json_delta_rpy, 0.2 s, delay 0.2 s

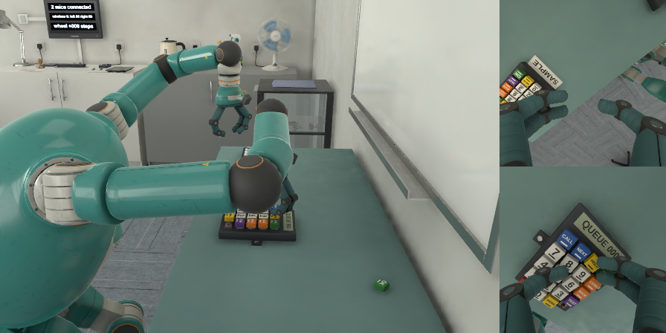R 504 -74 49, 1 0 -100, 54 -84 1, 36, tips 0 -27 130, 12 26 131, -12 26 131. L 457 247 149, 0 0 -100, -86 -51 -1, 39, tips 0 29 130, 12 -27 131, -12 -27 131. Base. Camera 273 -996 512, 18 92 -35, 98 -19 0

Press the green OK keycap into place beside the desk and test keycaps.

{"right": {"position": {"x": 25.8, "y": -46.5, "z": 1.0}, "rotation": {"roll": -0.1, "pitch": 0.1, "yaw": 7.4}, "grip": 0.30, "thumb": {"thumb_x": 0.0, "thumb_y": 0.5, "thumb_z": -1.1}}, "left": {"grip": 0.30}}
